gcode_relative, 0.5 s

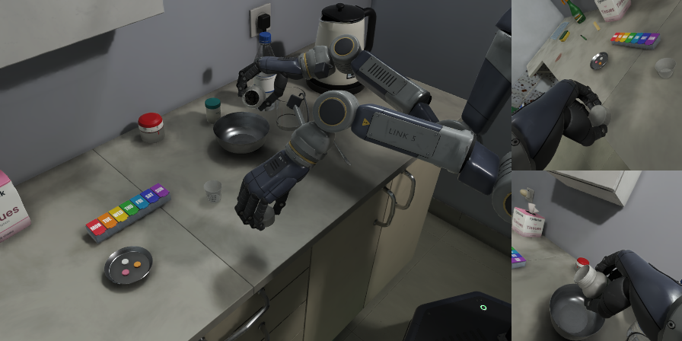R 547 -491 900, 57 -4 -82, 69 -51 51, 41, tips 15 18 124, 21 74 125, 5 76 125, -13 76 121, -28 88 110. L 609 -160 861, 3 -2 -100, -99 -10 -3, 35, tips 14 -23 124, 21 -73 125, 5 -73 126, -12 -67 122, -28 -68 109. Camera 765 431 1475, -18 -74 -64, -97 25 -2

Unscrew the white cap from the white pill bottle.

T1 G91 G1 X0.0 Y-67.9 Z-18.3 A-12.7 B6.9 C1.3 S26.7
T2 G91 G1 X0.2 Y-0.9 Z-58.9 A1.0 B1.3 C-6.2 S19.7
T2 M100 (thumb) 1.3 -0.1 -0.1
